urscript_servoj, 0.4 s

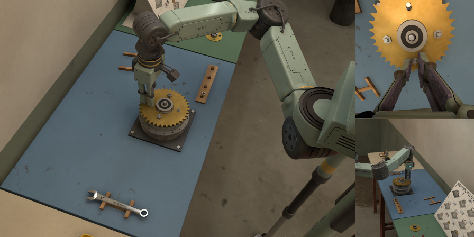R joints 55 103 -78 110 -74 97 -125, 677 12 108, 0 -1 -100, -4 100 -1, 14. Torso joints 619. Base. Camera 337 621 903, 23 -57 -79, -89 -46 8
servoj([0.9610, 1.7951, -1.3681, 1.9177, -1.2925, 1.6863, -2.1872])
rq_move(226)
set_torso([0.619])
set_base([0.000, 0.000, 0.0000])

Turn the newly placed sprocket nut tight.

servoj([0.9867, 1.8724, -1.4188, 1.9231, -1.2406, 1.6089, -1.4127])
rq_move(197)
set_base([0.000, 0.000, 0.0001])
